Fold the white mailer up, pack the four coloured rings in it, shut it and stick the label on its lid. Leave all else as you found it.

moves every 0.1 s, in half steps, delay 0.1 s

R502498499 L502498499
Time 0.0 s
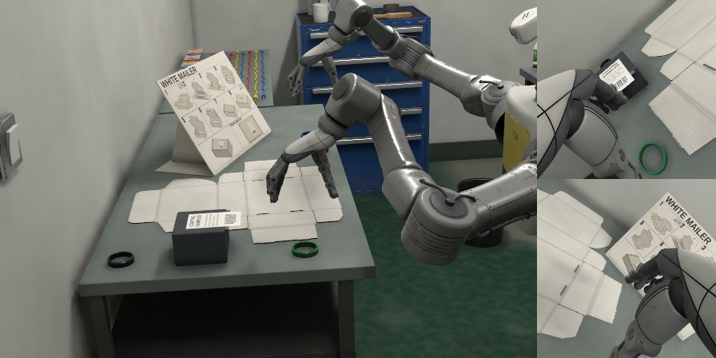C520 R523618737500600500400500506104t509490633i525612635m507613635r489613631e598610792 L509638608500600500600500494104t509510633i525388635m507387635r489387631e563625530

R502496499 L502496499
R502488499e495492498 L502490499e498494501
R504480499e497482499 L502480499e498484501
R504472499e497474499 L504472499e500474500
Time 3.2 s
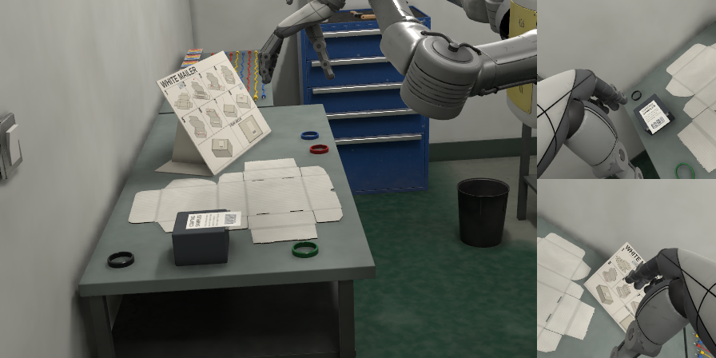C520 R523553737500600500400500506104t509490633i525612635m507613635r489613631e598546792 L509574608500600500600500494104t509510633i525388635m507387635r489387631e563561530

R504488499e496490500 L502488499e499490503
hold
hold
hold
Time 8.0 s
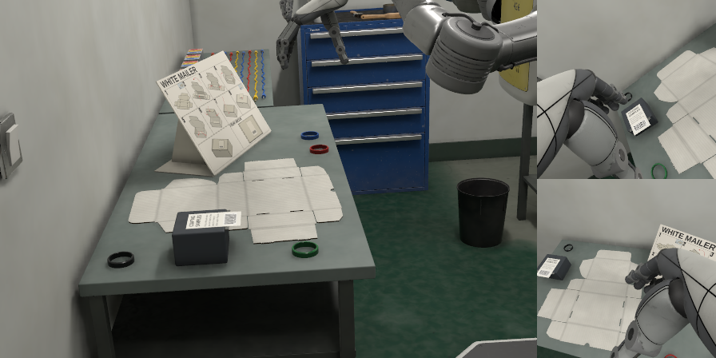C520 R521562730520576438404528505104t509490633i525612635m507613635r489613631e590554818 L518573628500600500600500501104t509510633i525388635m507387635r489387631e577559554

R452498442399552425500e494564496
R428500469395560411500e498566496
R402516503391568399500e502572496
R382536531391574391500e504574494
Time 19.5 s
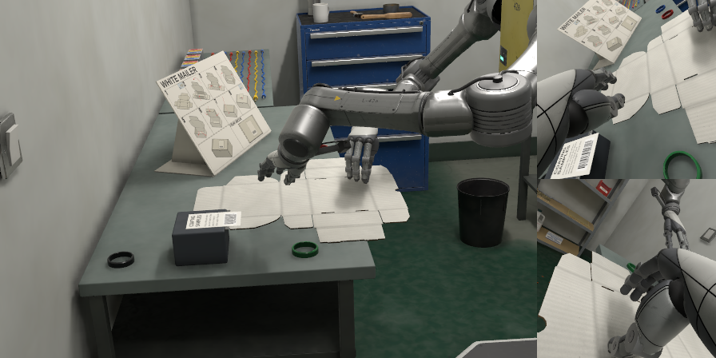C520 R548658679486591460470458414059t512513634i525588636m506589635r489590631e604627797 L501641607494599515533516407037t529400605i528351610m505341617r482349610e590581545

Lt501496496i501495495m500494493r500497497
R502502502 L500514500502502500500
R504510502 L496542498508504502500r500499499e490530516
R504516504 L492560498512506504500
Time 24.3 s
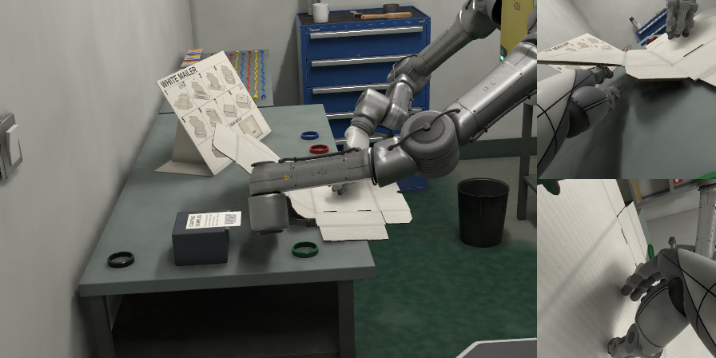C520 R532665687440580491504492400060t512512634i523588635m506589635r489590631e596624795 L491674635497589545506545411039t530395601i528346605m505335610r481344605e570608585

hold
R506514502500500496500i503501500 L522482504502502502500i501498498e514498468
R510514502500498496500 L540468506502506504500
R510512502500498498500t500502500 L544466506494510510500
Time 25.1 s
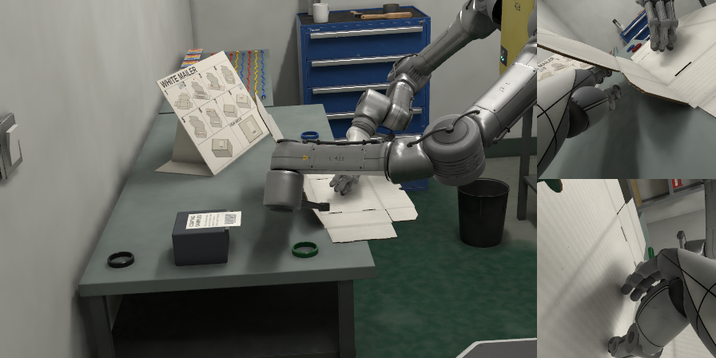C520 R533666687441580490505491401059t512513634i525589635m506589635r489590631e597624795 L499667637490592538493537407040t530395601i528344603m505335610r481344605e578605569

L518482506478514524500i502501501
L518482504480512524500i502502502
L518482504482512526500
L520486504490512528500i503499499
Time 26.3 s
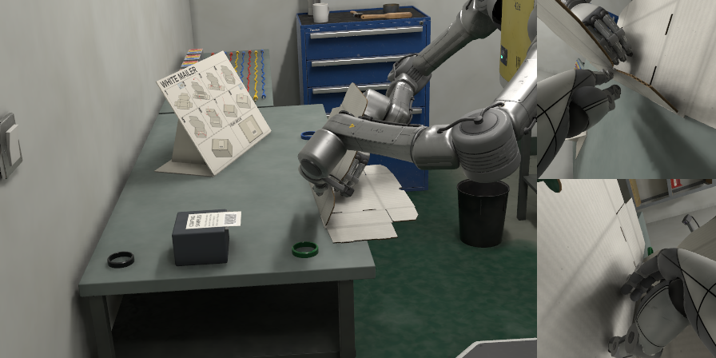C520 R533665687441580489505491401059t513513634i525589635m506589635r489590631e597624795 L508660639454586524464507407039t530395601i527347607m505335610r481344605e588599555

Li506497495
hold
L504504494498498494500i506498495
L506506484500490484500i506497494
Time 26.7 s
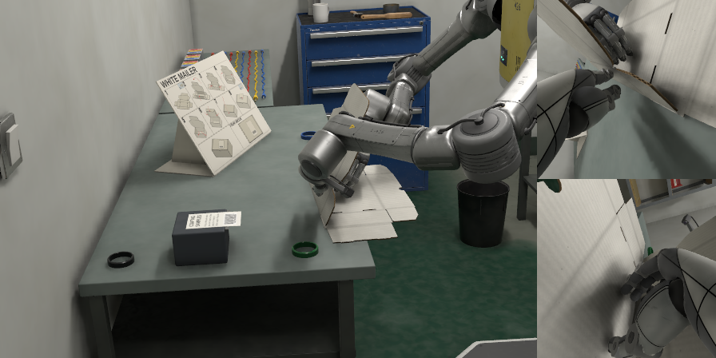C520 R533666687441580489505491401059t512513634i525589635m506589635r489590631e597624795 L508660639454585525464507407039t530395601i528346606m505335610r481344605e588600555

L506508478500484476500i506497493
L508508478500482474500i505496492
Ri502499501 L510508480500482474500i504496491
L508508478500482474500i503500497
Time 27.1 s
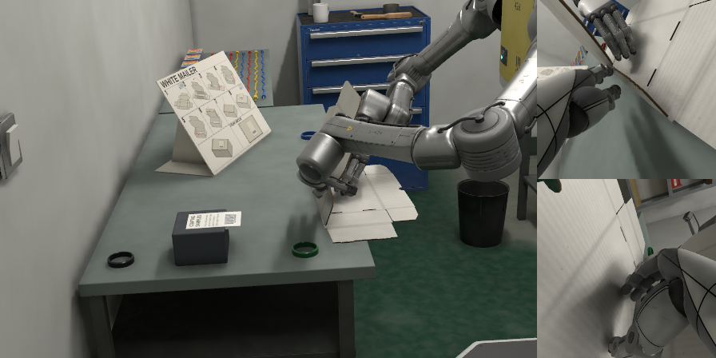C520 R533666687441580489505491401059t512513634i525589635m506589635r489590631e597624795 L509662635466592521476513404040t530395601i531344602m505335610r481344605e588598554

L508506478500482474500i502499498
L508508478500482474500
Rt500499500 L508508476500480476500i501500501
Ri503499500 L508508476500480476500
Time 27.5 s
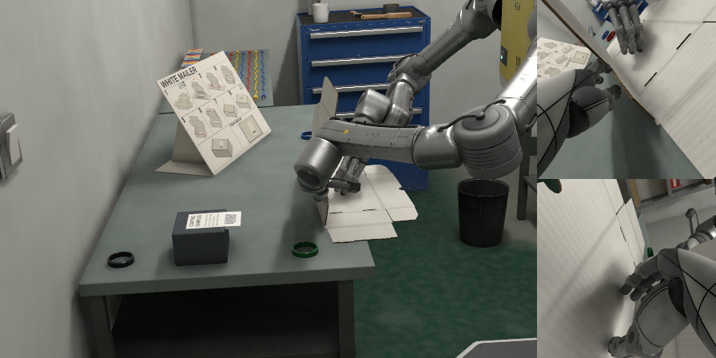C520 R533665687441580489505490401059t512513634i525589636m506589635r489590631e597624795 L512664630482597517494516401041t530395601i532342597m505335610r481344605e588597553

L506512464500482478500i500501503
L502516450500484484500i499501503e502494494
L499522438500486490500i499502504
Rt500499501 L495522432500488496500
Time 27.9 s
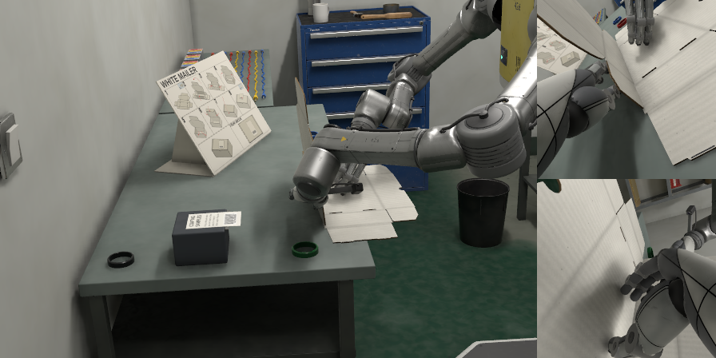C520 R533665687441580489505490401059t512513634i525589636m506589635r489590631e597624795 L513668620497599516513516402041t530395601i530342600m505335610r481344605e590596551

L508510446i499503504
L536488478i499501501
Rt500499500 L552472508498506502500i500501501
L556472526498508500500i500501501
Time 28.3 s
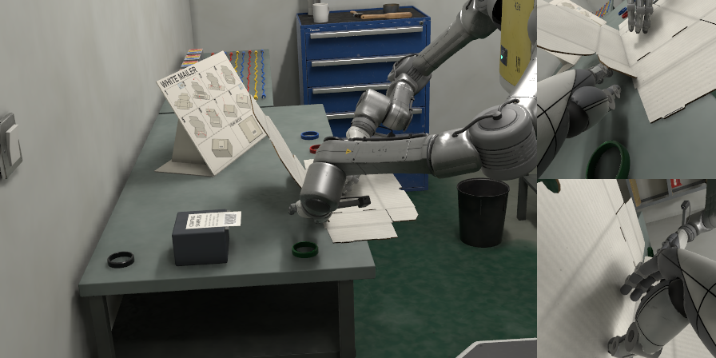C520 R533665686441580490505491401059t512513635i525588635m506589635r489590631e597624795 L516669611497599516517516403039t530395601i529345604m505335610r481344605e595595547

L554476536500506500500i501500501e512482484
L554480538502506500500e514482484
Ri502500500 L550484542502506500500i502499499
L542492550
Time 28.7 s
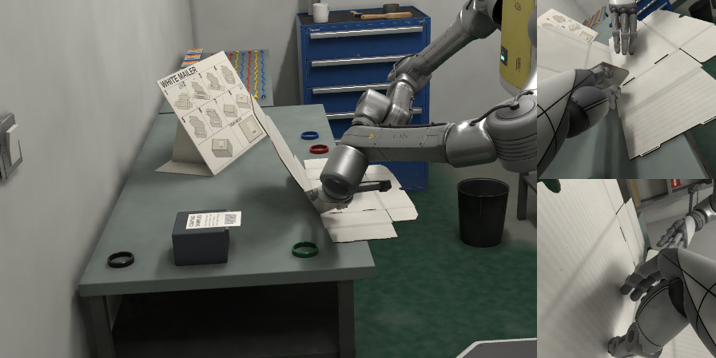C520 R533665687441580489505491401059t512513634i525588635m506589635r489590631e597624795 L529664619497599516513516402039t530395601i529345605m503335611r481344605e600590541

Rt500499499 L526502558i500500499
L505510562m501499499
R502512504502500492500 L498508526m501499499
R502510502504496480500 L500500460m501499499
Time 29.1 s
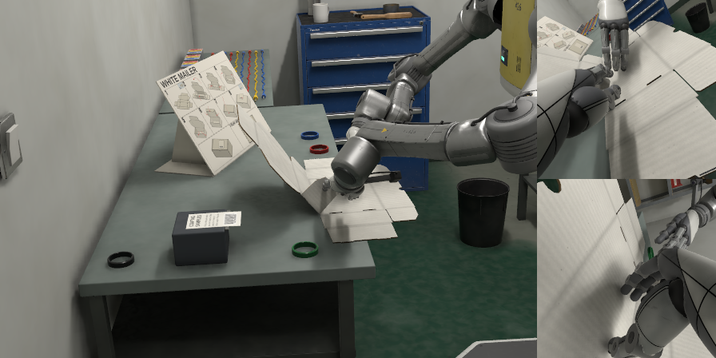C520 R533666687441580489505490401060t512513634i525589635m506589635r489590631e596623795 L533665630498599516511516402039t530395601i529346604m505335610r481344605e598593544

R502510500508496474500 L509496414
R504510500508496472500t500500501 L513496400
R502510500506498470500 L533502424504498500500m500500501e546480470
R500510502506500468500 L562512471512492502500e560488468
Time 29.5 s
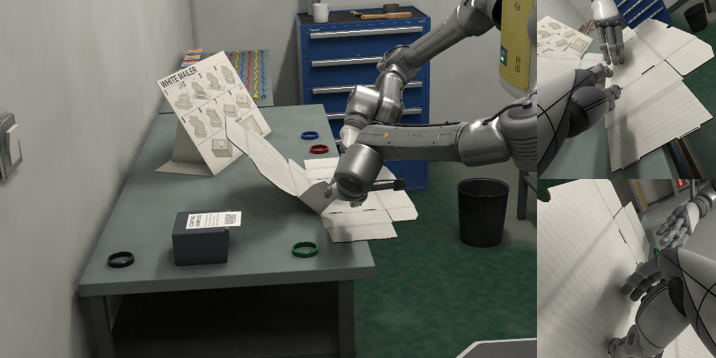C520 R533665686456590491507493400061t512511634i524588635m506589635r489590631e585612795 L535664613497599517512517402039t530395601i529346604m505334609r481344605e608588537

R500512504508502468500t500502500i503501501 L584522509516488504500e570500471
R500512504508502470500t500502500i503501501 L592526527518486506500m499499499e570508477
R500512502506500470500t500502500 L592526535520486506500m499499498e568514483
R498512502508500470500t500502500 L592526537520486506500e566520489
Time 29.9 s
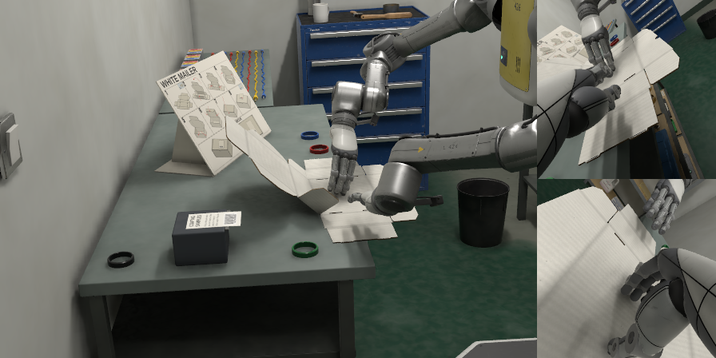C520 R532665686477597495504496400060t512512634i524588636m506589635r489590631e575602792 L553669615491595529520530407040t530395601i529345604m505333609r481344605e624588531

R498514502508500470500 L590526537520488506500e568526493
R498514502508500472500t500502500 L590526537520488504500m500498498e572536499
R502512502508500478500t500502500 L592526537520486504500e584544503
L592528539520486506500m500498498e600558511
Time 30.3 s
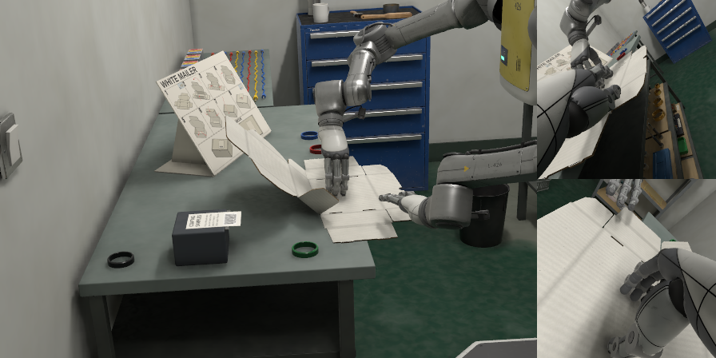C520 R532666686495600498504499400060t512513634i526589636m506589635r489590631e570596788 L570674622485590540526543413039t530395601i529345604m504336612r481344605e636593530

R506512504504500496500 L592528539520488506500m500498497e616570525
R508512504i501501500 L592526539520488506500e630574539
Rt500502500 L580532545520486506500m500500499e626578555
L556546558518482506500m500501501e607588573
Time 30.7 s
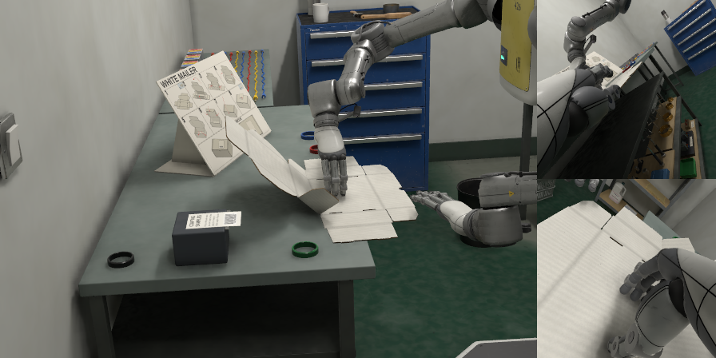C520 R531666686500600500503500400059t512513634i526589636m506589635r489590631e568595786 L590680631476583551533556424040t530395601i529345604m504333609r481344605e661606535

L531554572516482506500e585596589
Rt500501500i500500499 L513558578514482508500e565596601
Ri500500499m501500500 L495554578512480508500e547588606
Ri499500500 L477548578510478508500e533582610
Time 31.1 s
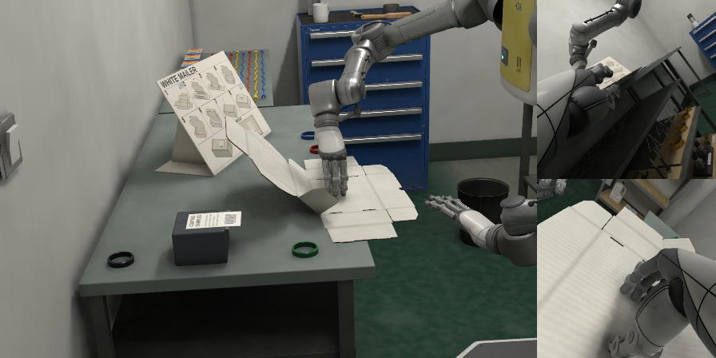C520 R532666686500600500503500400059t513514634i526589635m506589635r489590631e568595786 L597693648462573557539569439039t530395601i529345604m504334610r481344605e684632560

Rm501500501 L455532570508476506500e513570600
L432512555508476504500e487556578
Ri500499501 L438500535504480504500e478536550
L472498516e488516520
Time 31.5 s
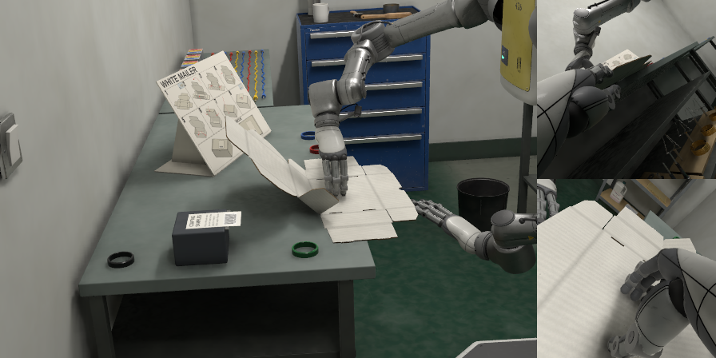C520 R532666686499600500504500400059t513514634i525589635m506589635r489590631e568595786 L585698661449567555546574451039t530395601i529345604m504334610r481344605e684644578

L496498502e498504502
Rt500499500i499499500
hold
L504488498498502498500
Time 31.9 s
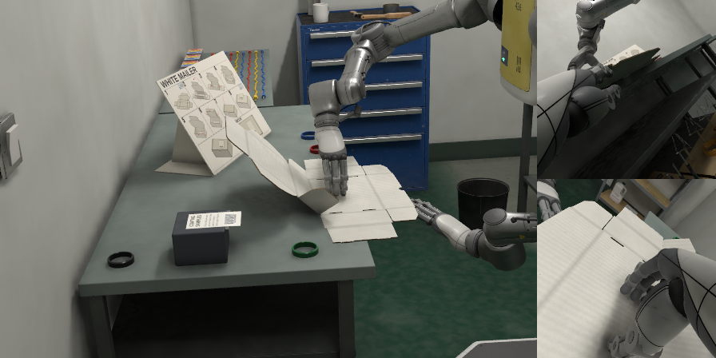C520 R532666686500600500504500400059t513514634i525589636m507589635r489590631e568595786 L583698662448567553547574452039t530395601i529345604m504334610r481344605e684645579

L508468494496508496500
L508452488492514494500
L506448484490518492500
L504448482490520490500m501498497r500499499
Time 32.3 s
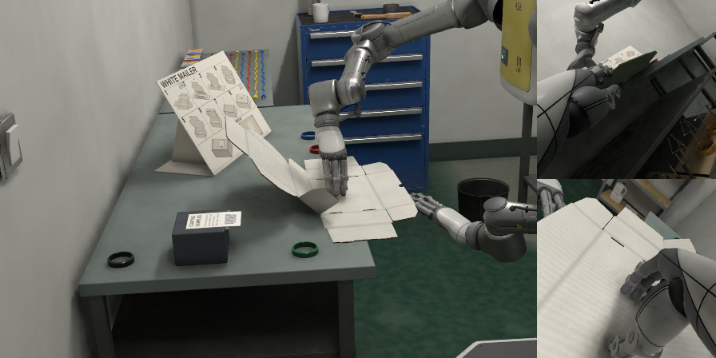C520 R532666686499600500504500400059t512513634i525589635m507588635r489590631e568595786 L584691660455571553546570445038t530395601i529345604m504337613r481346608e667634556

L498446480488522492500m501497496
Ri499499501 L490446480486522492500m501496495
Rm500502501 L484450480486522492500m500497497
L476454480486522492500m500498498
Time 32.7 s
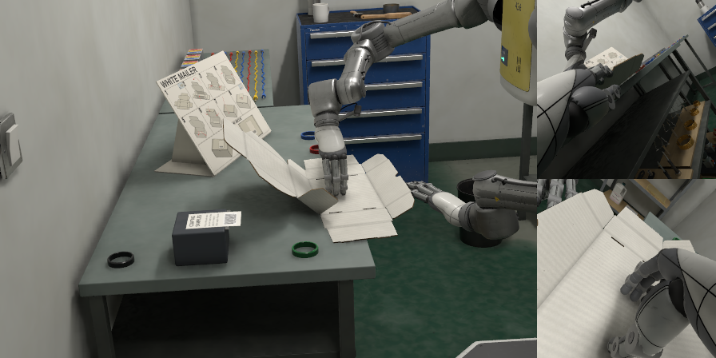C520 R532665686500600500504500400059t512513634i525588635m507588635r489590631e568595786 L584681655469580551543560432039t530395601i529345604m505335610r482350612e632611539

L468456482484522492500m500499499r498491490
Ri499500500 L462458484482518492500m500500501r497490489
L458462486482514492500m500501501r496489488e378388519
L456466488478510490500r495491489e378384535
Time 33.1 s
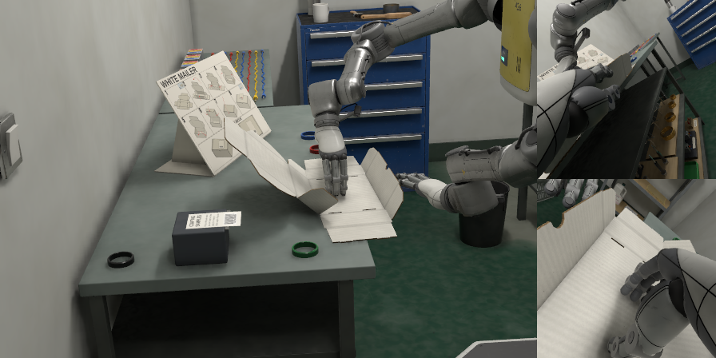C520 R532666686500600499504499400059t512513634i524588636m506588635r489590631e568595786 L578673650481589542536547419040t530395601i529345604m505333609r485348609e604586538

L456470490474504488500r494491489e374378555
L454478494472500488500r493493491e369376581
Rm501502501e498504494 L452486496470500486500e369372607
Rt500500501 L460494494474500488500r493498497e399398601
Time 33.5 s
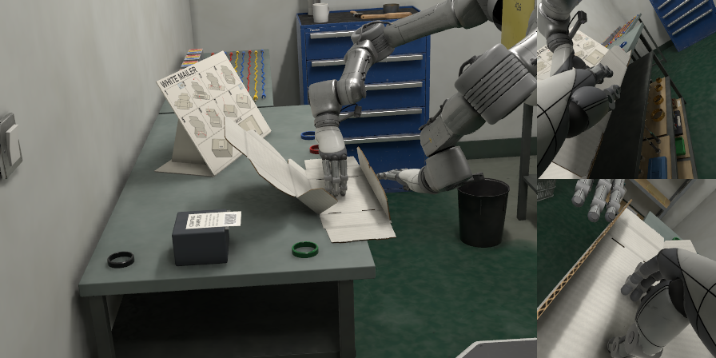C520 R532666686499600500504500400059t512513634i524589636m506588635r489590631e568595786 L570669646488595528536530412039t530395601i529345604m505335610r484339600e584567548

L478498498r493500500e448444560
Ri500499500 L504502506502500502500r492502501e494504506
Rt500498500 L530508512518500506500r493502502e536558454
Ri501499500 L548512504524500508500r494502502
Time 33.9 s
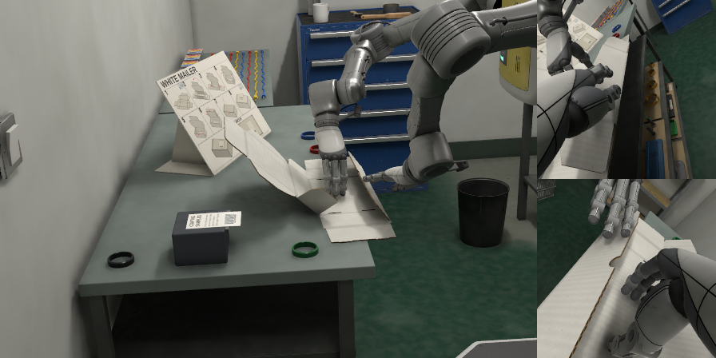C520 R532666686499600500504500400059t513514635i524589636m506590635r489590631e568595786 L566668645491598520537522410039t530395601i529345604m505335610r479339599e576558555

L558516487518502506500r497503504
Rt500498500 L560518473r498502502
L556518460498504498500r499502503
L546514448492504496500r500503503
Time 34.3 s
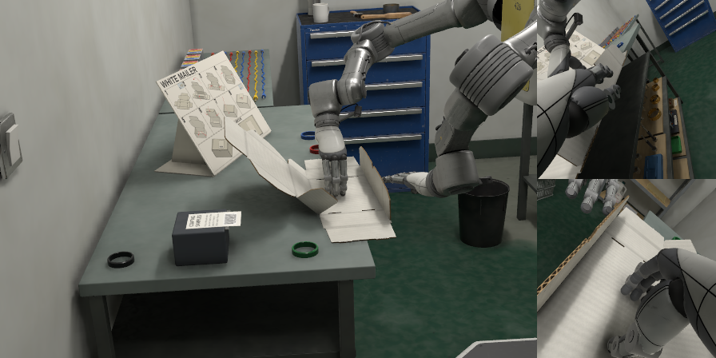C520 R532666686499600500503500400059t512513634i524588635m507589635r489590631e568595787 L578671641488595530535532412039t530395601i529345604m505335610r477341601e590567544

L532510438490504496500r502503504
L521506430492504496500r504502502
Rt500498499 L511504426494502498500
Ri501500500 L506502442496502498500
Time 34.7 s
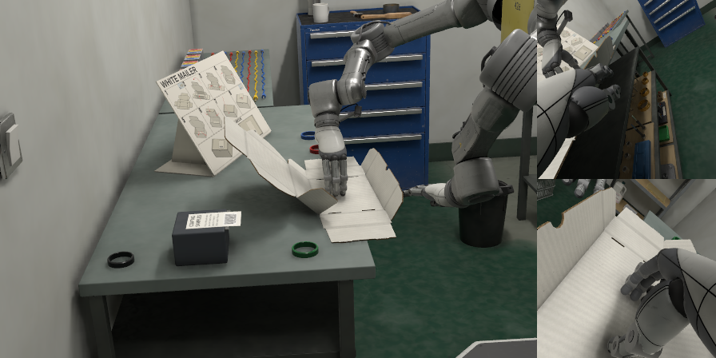C520 R532666686499600500503500400059t512513634i524588635m507589635r489590631e568595786 L584673626491597524533526409039t530395601i529345604m505335610r479344605e602562536

L502500474r501500500
Rt500501500 L500500496
hold
Ri501500500
